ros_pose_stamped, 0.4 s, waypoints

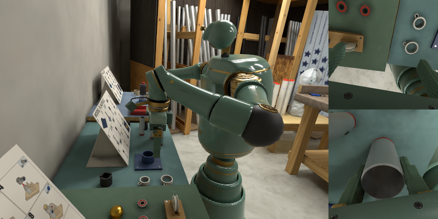R 385 -175 90, 0 -1 -100, -87 -49 1, 50. L 401 354 257, -1 0 -100, 0 -100 0, 110. Base. Camera 433 919 575, -8 -94 -33, -100 6 7
right_pose: {position: {x: 0.3851, y: -0.1753, z: 0.0901}, orientation: {x: 0.864, y: -0.503, z: -0.001, w: 0.003}}
right_gripper: {position: 0.0504}
left_pose: {position: {x: 0.4014, y: 0.3544, z: 0.2570}, orientation: {x: 1.000, y: -0.001, z: -0.003, w: 0.001}}
left_gripper: {position: 0.1100}
base: {forward: 0.0000, left: 0.0000, turn_left: 0.000}

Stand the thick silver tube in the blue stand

right_pose: {position: {x: 0.3925, y: -0.1680, z: 0.1213}, orientation: {x: 0.864, y: -0.503, z: 0.001, w: 0.003}}
right_gripper: {position: 0.0404}
left_pose: {position: {x: 0.4015, y: 0.3544, z: 0.2568}, orientation: {x: 1.000, y: -0.001, z: -0.003, w: 0.001}}
base: {forward: 0.0001, left: -0.0001, turn_left: 0.000}
